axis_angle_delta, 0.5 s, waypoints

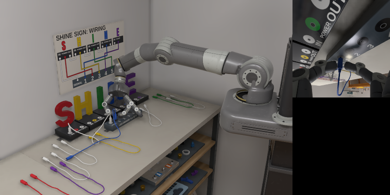R 723 -116 55, -10 56 -82, -97 -22 -3, 16, tips 0 -22 159, 30 126 155, 0 17 162, -30 128 154. Base. Camera 57 1248 804, 31 -86 -40, -94 -34 -1

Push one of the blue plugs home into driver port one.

position: 0.0 0.1 0.2; rotation: -0.97 -0.15 -0.17 1.5; gripper: 1.7; thumb: 0.0 0.0 -0.1; index: 0.0 -0.1 0.1; middle: 0.0 0.3 -0.2; ring: 0.0 -0.3 0.3
base: 0.0 0.0 0.0
